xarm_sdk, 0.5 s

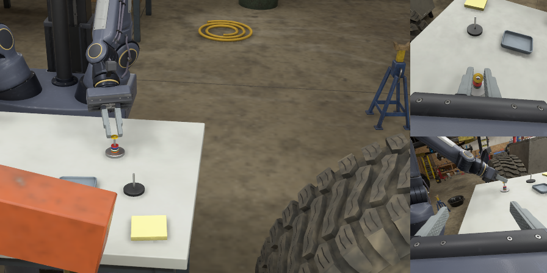R 459 -98 132, -11 99 -7, 99 10 -13, 110. L 549 280 64, 75 26 -60, 32 -95 0, 18. Camera 1996 572 866, -87 -4 -48, -6 100 3
right.set_servo_cartesian([459.5, -98.0, 131.9, -118.7, -81.7, 34.8])
right.set_gripper_position(850)
left.set_servo_cartesian([549.3, 279.7, 63.6, -179.8, -52.9, 18.7])
left.set_gripper_position(139)

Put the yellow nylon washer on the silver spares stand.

left.set_servo_cartesian([548.6, 279.4, 45.9, -179.8, -52.9, 18.6])
left.set_gripper_position(122)
